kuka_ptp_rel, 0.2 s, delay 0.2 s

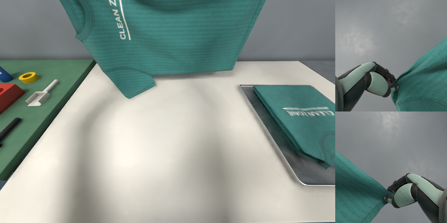R joints 109 54 -17 62 59 -76 35, 777 -311 424, 70 0 -71, 71 0 70, 0, tips 15 35 103, 19 46 106, 5 44 104. L joints 108 54 -17 64 60 -78 37, 773 310 423, 70 0 -72, -72 0 -70, 1, tips 15 -34 103, 19 -47 106, 5 -47 105. Torso joints 92. Base. Head 0 30. Camera 267 0 377, 63 0 -77, 0 -100 0

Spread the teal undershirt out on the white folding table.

R: PTP_REL {A1 3.76, A2 -1.09, A3 -0.33, A4 -4.66, A5 -2.00, A6 4.22, A7 -3.38}
L: PTP_REL {A1 3.46, A2 -0.95, A3 -0.28, A4 -4.23, A5 -2.11, A6 4.27, A7 -3.23}
L: GRIP(0.0)
